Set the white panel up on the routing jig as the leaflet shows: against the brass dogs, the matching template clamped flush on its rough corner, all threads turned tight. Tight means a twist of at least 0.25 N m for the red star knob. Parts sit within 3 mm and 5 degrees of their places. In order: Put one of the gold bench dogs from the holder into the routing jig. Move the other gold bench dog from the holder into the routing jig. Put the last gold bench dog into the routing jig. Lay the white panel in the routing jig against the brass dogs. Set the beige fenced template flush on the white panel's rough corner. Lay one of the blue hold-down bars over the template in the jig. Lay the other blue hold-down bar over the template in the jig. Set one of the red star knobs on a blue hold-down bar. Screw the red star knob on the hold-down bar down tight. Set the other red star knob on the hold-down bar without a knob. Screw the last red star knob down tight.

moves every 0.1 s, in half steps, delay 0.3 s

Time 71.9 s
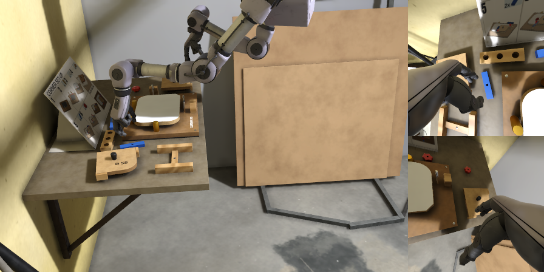C530 R487675748524596485422528555096t515488623i526605624m505606626r489540566l473538559e563655708 L418697621542588523574452547055t515473623i525403627m505403626r489460566l473462559e499640613

R556476530504468522500 L484504447498560527500i499510500m500511500
R535486516501480514500 L484504444501562527500i499510500m500511500
R512496503499490508500 L481504439504562528500i499510500m500510500
R503500500 L481504439508560527500t500504500i499510500m500510500
L484506444511556524500i500505500m500505500
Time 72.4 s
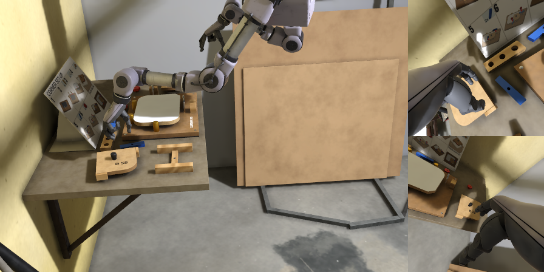C530 R506667759502600501403501523096t515488623i526605624m505606626r489540566l473538559e603649738 L412698605523597497597477493045t515477624i524417625m505417625r489460566l473462560e506645599

L486504450510550520500i500505500m500505500
L489502463508538514500t500491499i500504499m500504499r500500499l500500499
L493500478507522509500t502474494i499512498m500511497r500500497l500500497
L497500490506510505500t500500501i500501500m500501500r500500501l500501500
Lt500500501i500501500m500501500r500500501l500500501
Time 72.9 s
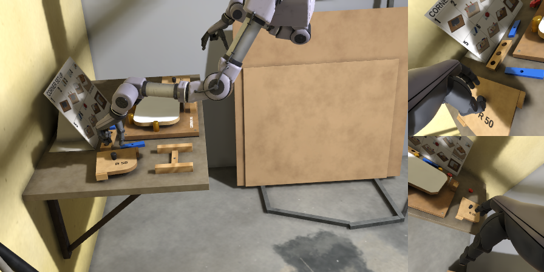C530 R507667759500600501402500521096t515488623i526605624m505606626r489540566l473538559e606647741 L408700592503600497587496451038t515481624i523427625m505428625r489460566l473462560e506642581

Lt499512502i500496501m500495502
L498500501500500500500
Lm500498501
hold
hold
